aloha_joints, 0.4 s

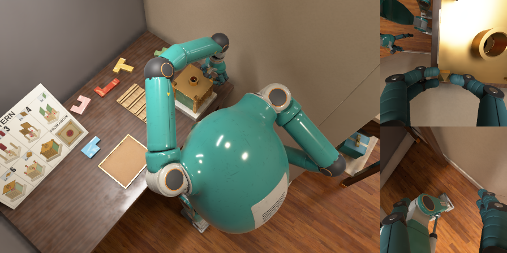R joints -52 12 -14 124 -4 -26 134, 36 -259 577, 40 -1 -91, -54 -81 -23, 126, tips 0 -75 146, 12 74 147, -12 74 147. L joints 149 3 -96 76 -52 70 104, 311 -232 956, 0 0 -100, 98 20 0, 17, tips 0 19 129, 12 -15 132, -12 -15 131. Torso joints 418. Base. Camera -144 363 2012, 30 -31 -90, -68 -74 3
[2.597, 0.057, -1.678, 1.326, -0.899, 1.214, 1.824, 0.14, 0.000, 0.019, 0.129, 0.012, -0.015, 0.132, -0.012, -0.015, 0.131, -0.915, 0.207, -0.242, 2.170, -0.068, -0.457, 2.347, 1.00, 0.000, -0.075, 0.146, 0.012, 0.074, 0.147, -0.012, 0.074, 0.147, 0.418, 0.000, 0.000, 0.000]

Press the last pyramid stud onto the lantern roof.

[2.597, 0.057, -1.678, 1.326, -0.899, 1.214, 1.824, 0.23, 0.000, 0.024, 0.130, 0.012, -0.022, 0.131, -0.012, -0.023, 0.130, -0.915, 0.207, -0.241, 2.170, -0.069, -0.458, 2.347, 1.00, 0.000, -0.075, 0.146, 0.012, 0.074, 0.147, -0.012, 0.074, 0.147, 0.418, 0.000, 0.000, 0.000]
